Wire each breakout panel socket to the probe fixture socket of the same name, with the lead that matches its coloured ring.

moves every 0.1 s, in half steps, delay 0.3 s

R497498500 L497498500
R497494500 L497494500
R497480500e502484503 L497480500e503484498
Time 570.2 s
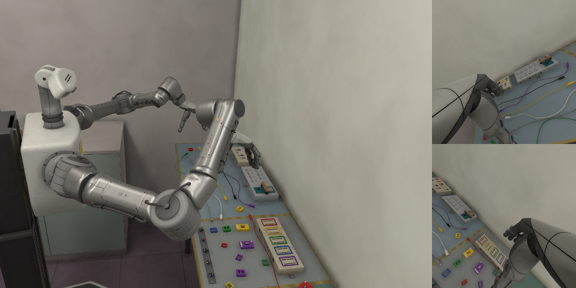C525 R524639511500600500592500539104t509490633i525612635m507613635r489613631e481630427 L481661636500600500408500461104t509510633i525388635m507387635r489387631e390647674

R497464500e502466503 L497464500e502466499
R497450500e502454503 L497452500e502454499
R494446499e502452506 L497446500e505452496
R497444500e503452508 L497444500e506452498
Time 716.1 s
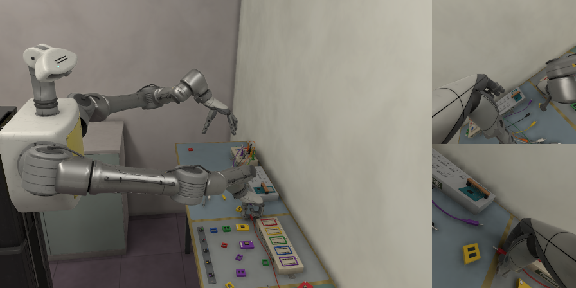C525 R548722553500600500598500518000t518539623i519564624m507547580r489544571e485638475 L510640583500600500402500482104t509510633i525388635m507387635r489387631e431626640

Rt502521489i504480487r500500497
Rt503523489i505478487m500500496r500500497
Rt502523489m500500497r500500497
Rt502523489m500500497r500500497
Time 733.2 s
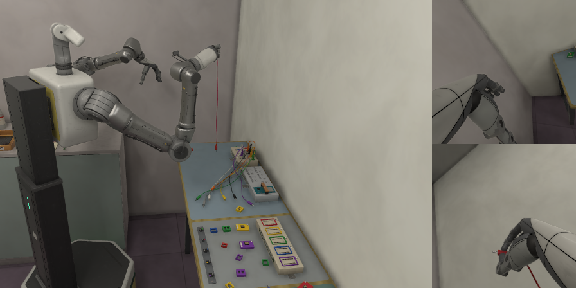C525 R502576670532507594577440478000t518540622i520561624m507549567r489547559e465674609 L412640758500600500428500430104t509510633i525388635m507387635r489387631e314626760

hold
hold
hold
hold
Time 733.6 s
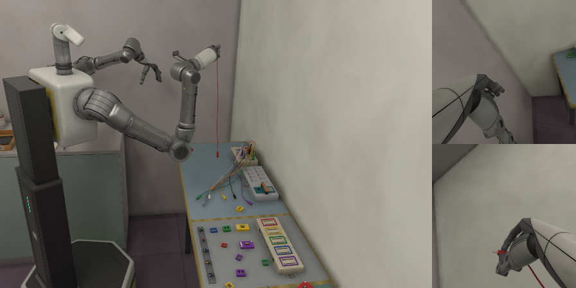C525 R502576670532507594577440478000t518540622i520561624m507549567r489547559e465674609 L412640758500600500428500430104t509510633i525388635m507387635r489387631e314626760

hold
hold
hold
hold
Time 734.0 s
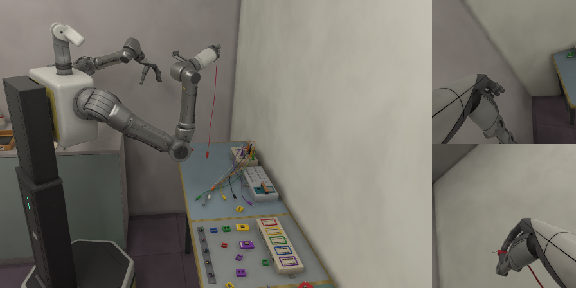C525 R502576670532507594577440478000t518540622i520561624m507549567r489547559e465674609 L412640758500600500428500430104t509510633i525388635m507387635r489387631e314626760

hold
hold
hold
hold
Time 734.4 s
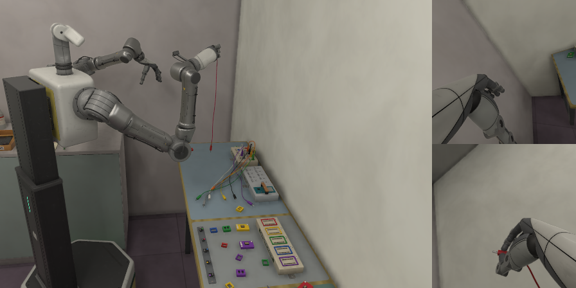C525 R502576670532507594577440478000t518540622i520561624m507549567r489547559e465674609 L412640758500600500428500430104t509510633i525388635m507387635r489387631e314626760

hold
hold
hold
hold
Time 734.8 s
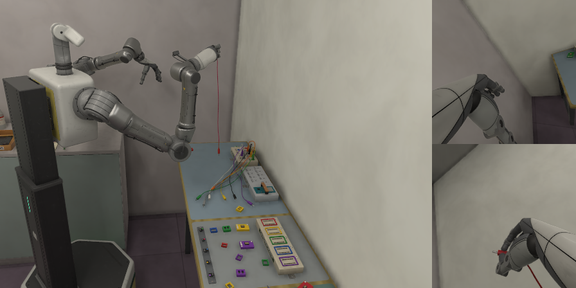C525 R502576670532507594577440478000t518540622i520561624m507549567r489547559e465674609 L412640758500600500428500430104t509510633i525388635m507387635r489387631e314626760

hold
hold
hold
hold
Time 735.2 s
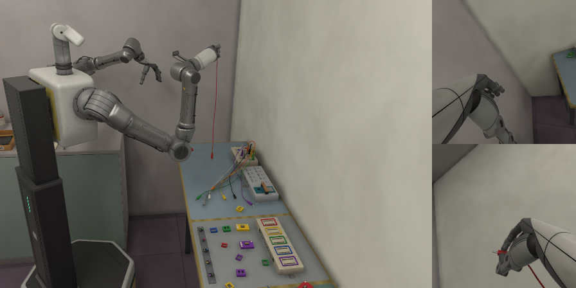C525 R502576670532507594577440478000t518540622i520561624m507549567r489547559e465674609 L412640758500600500428500430104t509510633i525388635m507387635r489387631e314626760

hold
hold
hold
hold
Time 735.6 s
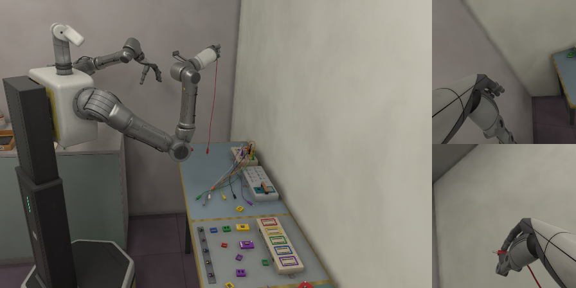C525 R502576670532507594577440478000t518540622i520561624m507549567r489547559e465674609 L412640758500600500428500430104t509510633i525388635m507387635r489387631e314626760

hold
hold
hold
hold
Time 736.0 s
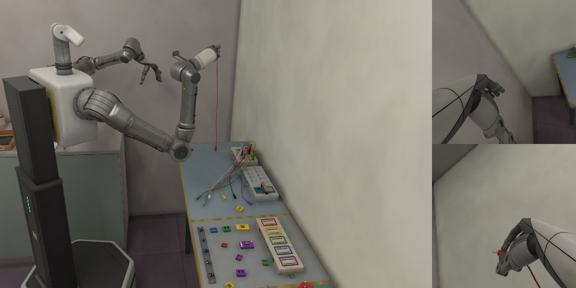C525 R502576670532507594577440478000t518540622i520561624m507549567r489547559e465674609 L412640758500600500428500430104t509510633i525388635m507387635r489387631e314626760

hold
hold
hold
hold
